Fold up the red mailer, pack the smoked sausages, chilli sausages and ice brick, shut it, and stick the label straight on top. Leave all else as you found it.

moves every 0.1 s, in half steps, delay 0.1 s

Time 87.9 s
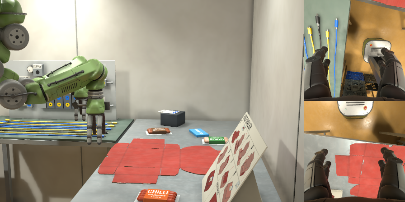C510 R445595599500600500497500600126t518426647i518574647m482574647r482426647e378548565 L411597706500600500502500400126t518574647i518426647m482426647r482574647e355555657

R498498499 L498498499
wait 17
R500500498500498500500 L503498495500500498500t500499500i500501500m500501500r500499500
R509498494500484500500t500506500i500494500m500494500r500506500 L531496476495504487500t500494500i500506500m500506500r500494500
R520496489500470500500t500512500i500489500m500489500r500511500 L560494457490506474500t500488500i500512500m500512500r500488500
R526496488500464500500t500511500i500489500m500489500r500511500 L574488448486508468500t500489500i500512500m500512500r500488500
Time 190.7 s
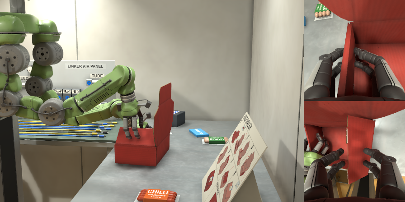C510 R481594623518596521482524405048t518467647i518531646m482530646r482467646e402568603 L504625676574567491479511403004t519503643i518484645m482486643r482508639e384595697

R488460406496508501500
R488490398499512502500m500502500
R488514396501514506500m500503500
R490526396504514507500
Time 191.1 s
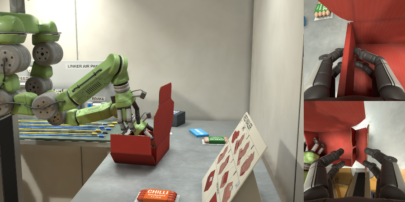C510 R478587605520596518477523405049t518467647i518532646m482530646r482467646e399564598 L504625676574567491479511403004t519503643i518484645m482486643r482507639e384595697

R490530396506514507500
R490530396506514507500
R489528404504512507500
R494518442
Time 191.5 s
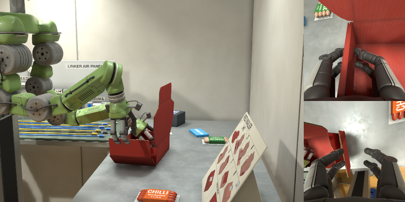C510 R474592582518596521466526410049t518467647i518532646m482533646r482467646e398565591 L504625676574567491479511403004t519503643i518484645m482486643r482507639e384595697

R502506483499504502500
R507502503
R507502504498500500500
R505508503
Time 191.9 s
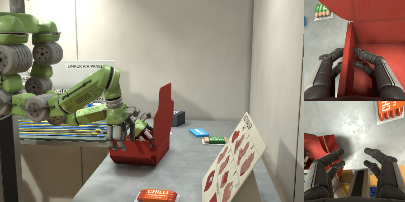C510 R473594574517596521462526411049t518467647i518532646m482533646r482467646e398564588 L504625676574567491479511403004t519503643i518484645m482486643r482507639e384595697

R499538504500502500500
R491570506500504500500
R490586509500506500500
R493580514
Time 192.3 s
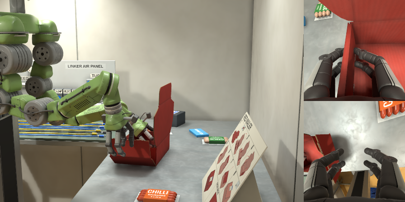C510 R472602575517596521461526412049t518467647i518532646m482533646r482467646e396570589 L504625676574567491479511403004t519503643i518484645m482486643r482507639e384595697

R506552534499502494500
R519522555497498486500
R528500565498496484500
R532490566501496485500
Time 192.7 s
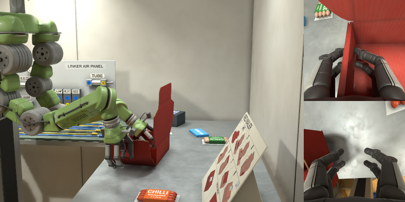C510 R472613581522595520461527412049t518467647i518532646m482533646r482467646e390579593 L504625675574567492479511403004t519503643i518484645m482486643r482507639e384595697

R532486564505498485500
R531486562506500484500
R531488562505502486500
R534490564505502486500
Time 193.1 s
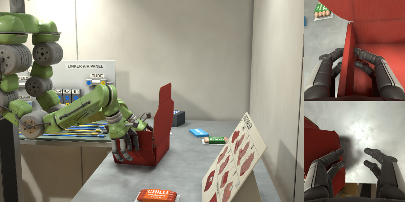C510 R478609597534591523466534412049t518467647i518532646m482533646r482467646e388583597 L504625676574567491479511403004t519503643i518484645m482486643r482507639e384595697

R534494564505504486500
R534500564503504487500r500498501
R534508564498502484500
R534518564494500483500r500487504
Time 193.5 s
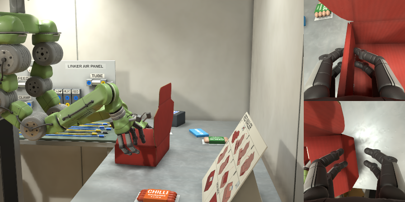C510 R483607608543587524468539414049t518467647i518532646m482533646r482478643e388585599 L504625675574567492479511403004t519503643i518484645m482486643r482507639e384595697

R531526554483494481500r500476507
R528532539475492483500r500474506
R516520517483494490500r500485502
hold
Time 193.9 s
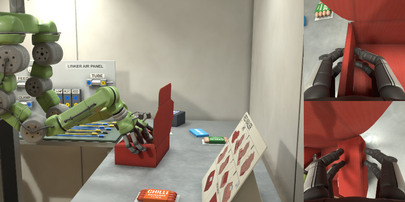C510 R489610619554582516477533409049t518467647i518532646m482535646r482461648e385588602 L504625675574567492480511403004t519504643i518484645m482485643r482507639e384595697

R506508501r500498500
Rm500498500r500502500
R506508501496502499500t500503500i500498501m500499500r500496499
R504518501484504494500t500505500i500496501m500500501r500502499
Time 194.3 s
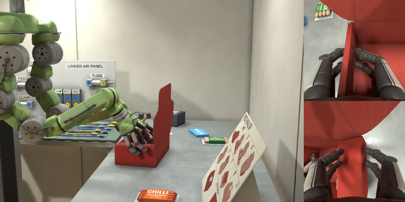C510 R489610619555582516478533408049t518467647i518532646m482535646r482456648e385588602 L504625675574567492480511403004t519503643i518484645m482485643r482507639e384595697

R502526501473506490500t500505500m500500501r500503499
R502528500470506487500t500505500i500495500m500501500r500499499
R502528500470506485500t500505500i500494500r500498500
R504526499470504485500t500505500i500494500
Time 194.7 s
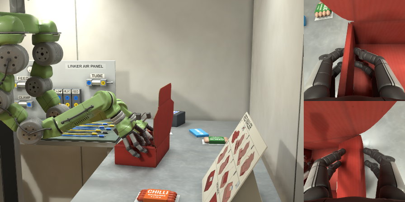C510 R489614618562579501476520405040t518473647i518529647m482535647r482456647e380590603 L504625675574567492480511403004t519503643i518484645m482485643r482507639e384595697

R503522497470502485500t500505500i500494500
R505518497474502488500t500505500i500494500
R505516497481502490500t500505500i500494500
R505514495488500495500t500501500i500498499m500499500r500501500
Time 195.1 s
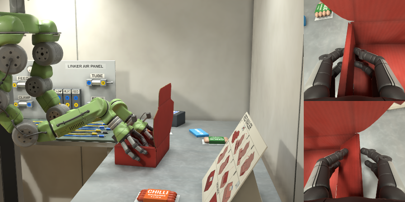C510 R489617617570570485476504403028t518479647i518522647m482535647r482453647e375593603 L504625675574567492480511403004t519503643i518484645m482485643r482507639e384595697

R507512494t500509497i500486495m500485497r500517499
R506510492t500518492i500473488m500471492r500531495
R506510492t500524489i500465482m500464487r500539491
R507508494t500519490i500470484m500475490r500528492
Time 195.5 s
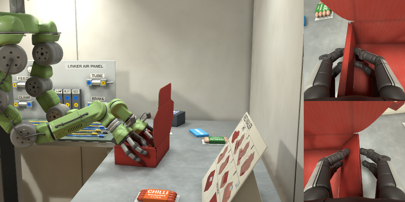C510 R489618615573566482476500403016t518485645i518516645m482523644r482466646e374593602 L504625675574567492480511403004t519503643i518484645m482485643r482507639e384595697

R505508497t500522490i500469485m500482493r500519494
R506506499t500523490i500471486m500484494r500517494
Ri500472486
hold
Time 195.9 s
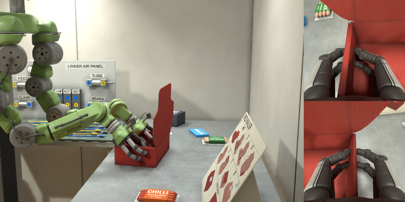C510 R489619614573566482476500403007t518487645i518510644m482511641r482479644e373593602 L504625675574567492480511403004t519504643i518484645m482485643r482507639e384595697

hold
R506504501
R506500501
R506498501t501523488m500484492
R506498501
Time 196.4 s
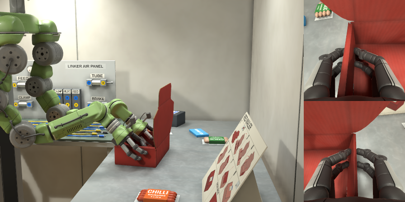C510 R489618614573566482476500403007t518488645i518510644m482511642r482480644e373593602 L504625675574567492479511403004t519503643i518484645m482485643r482507639e384595697

R506498501
R506496501
R507494503
R507494503
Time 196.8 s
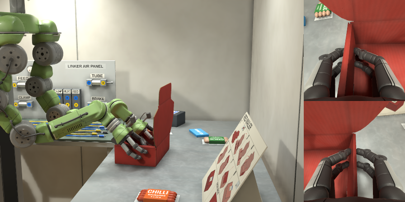C510 R489617615572567482476499403007t518488645i518510644m482511642r482480644e373593602 L504625676574567491479511403004t519503643i518484645m482486643r482507639e384595697

Ri500473486m500483491
hold
hold
R506500501
R506498501
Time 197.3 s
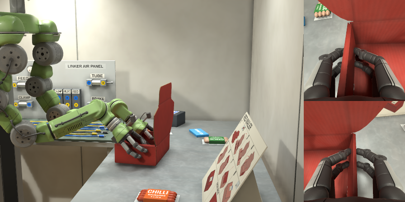C510 R489616615572566482476499403007t518487645i518510644m482511642r482480644e374593602 L504625676574567491479510403004t519503643i518484645m482486643r482507639e384595697

R506498501
R504498501
R504496501
R506496501i500474487r500516493
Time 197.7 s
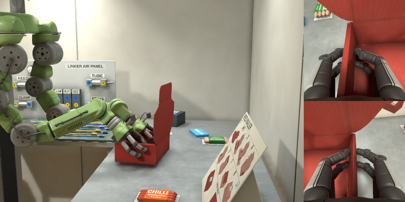C510 R489615615572566482476499403007t518487646i518510644m482511642r482480644e374593602 L504625676574567490478510403004t519503643i518484645m482486643r482508639e384595697

R506498501
R504498501
hold
hold
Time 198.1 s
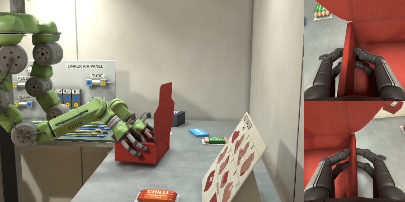C510 R489614615572566481476499403007t518487646i518509645m482511642r482480644e374593602 L504625676574567490478509403004t519503643i518484645m482486643r482508639e384595697

hold
R506504501t500521490i500479490m500485492r500512495
R506510501t500519491i500482492m500488494r500509496
R504514501t500517492i500483493m500489495r500507497
R505518503t501516493i500484494m500490496r500506498
R507520504i500485494m500491496r500505498
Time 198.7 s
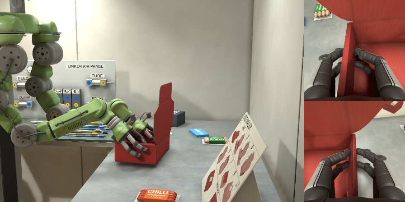C510 R489615615573566481476499403007t518487646i518510645m482512642r482480644e374593602 L504625676574567490478510403004t519503643i518484645m482486643r482508639e384595697

R507520504i500485494m500491496r500504499
R507518504t500515493
R507520504t500514494r500503499
R507522504499498502500 L494556501
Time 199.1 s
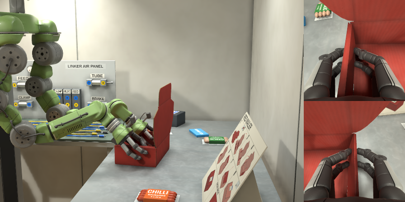C510 R489618615573566481475500403008t518488646i518512646m482513642r482480644e373593602 L504625675574567492479511403004t519503643i518484645m482485643r482507639e384595697

R505524505495494505500i500484494m500491496
R505530505491492506500t500513494
R505536505491492506500i500484494
R505540505492492508500i500480490m500495498r500504499
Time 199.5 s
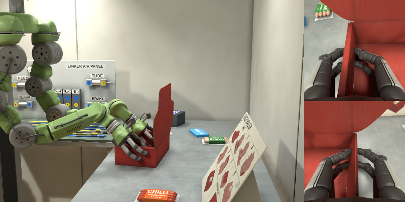C510 R489619615573565481478496402008t518489645i518513646m482512642r482479643e373593602 L504625675574566492480511403004t519503643i518484645m482485643r482507639e384594697

R505544503492490510500
R505548503492492510500
R503550503 L494558501
R503548503
